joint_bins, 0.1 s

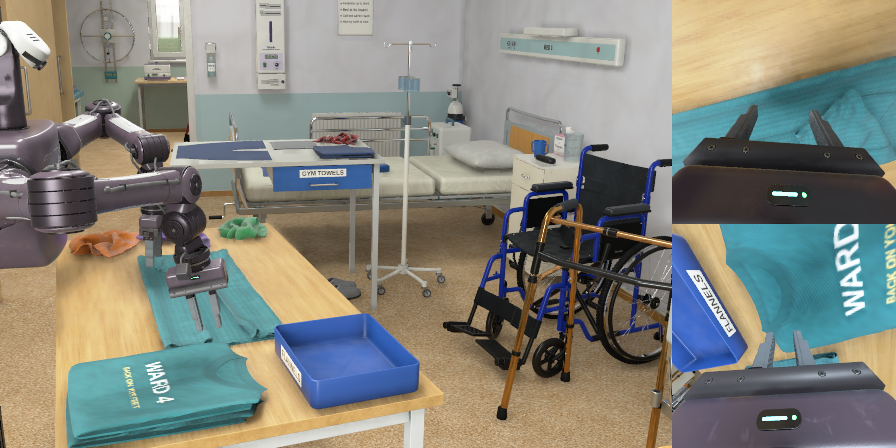R joints 109 59 -109 122 -77 -3 66, 440 -242 952, 18 1 -98, -98 9 -18, 26. L joints 115 72 -119 139 -83 3 145, 305 258 933, -5 2 -100, 17 98 1, 74. Torso joints 721. Base. Camera 450 -1611 1530, 17 95 -27, 98 -17 0

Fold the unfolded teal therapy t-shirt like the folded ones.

128 131 128 128 129 128 126 61 128 125 129 129 128 129 132 172 128 128 129 128
